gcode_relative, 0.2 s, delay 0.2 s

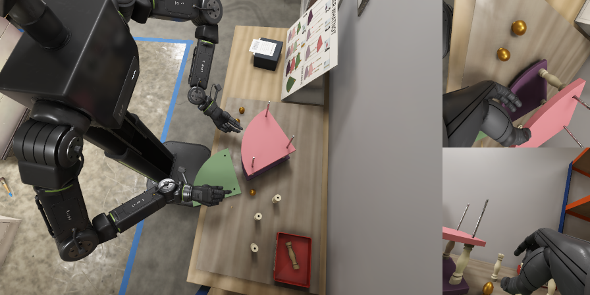R 412 -189 125, 76 32 -57, 65 -28 71, 26, tips 12 13 104, 12 66 105, 6 36 63, -8 34 56, -18 33 50. L 426 63 129, 88 -46 10, -11 1 99, 35, tips 12 -15 104, 20 -63 106, 5 -63 105, -8 -34 55, -18 -33 50. Base. Camera 491 -308 941, -14 32 -94, 98 17 -8

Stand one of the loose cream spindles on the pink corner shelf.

T1 G91 G1 X40.9 Y-20.8 Z-17.6 A9.2 B9.0 C-1.2 S25.5
T2 G91 G1 X0.0 Y0.0 Z0.0 A0.0 B0.0 C0.0 S35.5
